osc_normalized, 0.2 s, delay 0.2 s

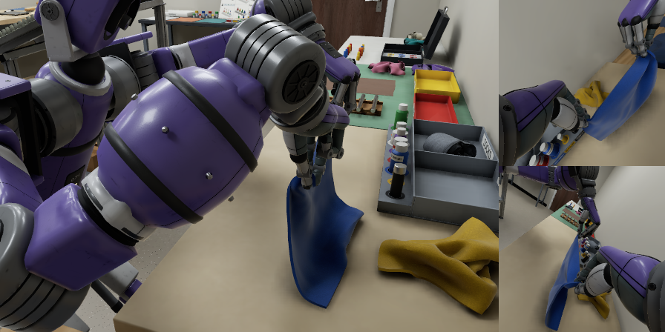R 541 -81 199, 4 16 -99, 21 96 16, 0, tips 15 39 125, 23 51 125, 7 47 125, -10 43 56. L 532 142 201, 6 -5 -100, -94 32 -8, 0, tips 14 -40 125, 23 -48 125, 5 -48 125, -10 -43 56. Base. Camera 629 -566 455, -30 84 -45, 94 34 0

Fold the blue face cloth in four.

[-0.072, -0.002, -0.063, -0.014, 0.003, -0.005, 0.99, 0.000, 0.000, 0.000, 0.000, 0.000, 0.000, 0.000, 0.000, 0.000, 0.000, 0.000, 0.000, -0.069, -0.002, -0.064, 0.021, 0.017, -0.021, 1.00, 0.000, 0.000, 0.000, 0.000, 0.000, 0.000, 0.000, 0.000, 0.000, 0.000, 0.000, 0.000, 0.000, 0.000, 0.000]
